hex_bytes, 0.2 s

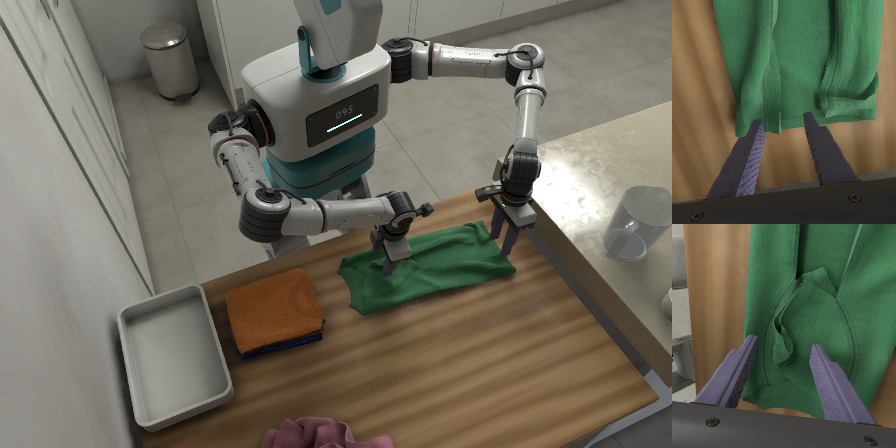R 95 1108 777, -8 98 19, 31 20 -93, 60. L 395 1095 814, 2 100 -4, -32 5 95, 45. Base. Camera 1952, -2 78 63, 100 2 0

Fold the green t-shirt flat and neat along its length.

7FD7DF81F8168087FD8768738947E17D07F5803B0B800800800
